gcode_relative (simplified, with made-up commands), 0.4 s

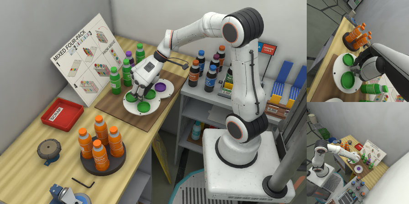R 466 -272 138, 23 -9 -97, 64 77 8, 10, tips 22 52 176, 34 84 178, 9 84 177, -14 60 80, -31 59 72. Camera 360 670 1125, 4 -67 -74, -100 -6 0

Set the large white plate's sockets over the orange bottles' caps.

G91 G1 X12.9 Y22.0 Z57.8 A0.3 B-0.3 C-14.3 S0.0
